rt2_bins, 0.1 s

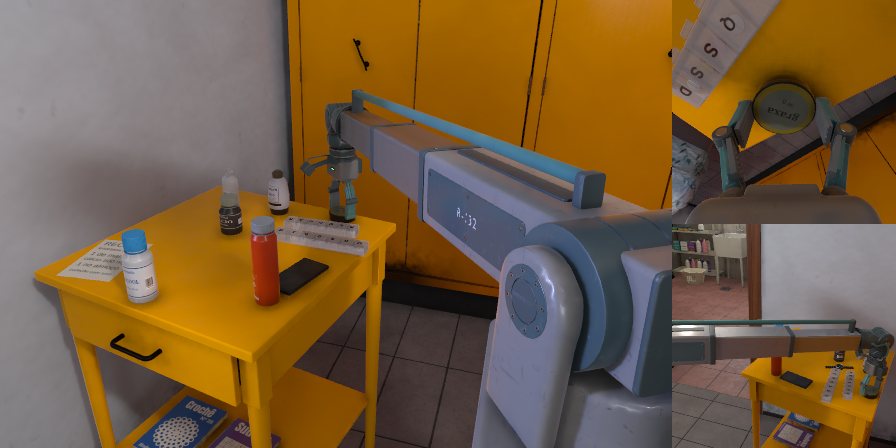R 536 -758 26, 0 0 -100, 74 -67 0, 66. Base. Camera 147 419 548, 30 -86 -41, -95 -32 0

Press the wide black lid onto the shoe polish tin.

0 128 128 128 128 128 128 107 128 128 128
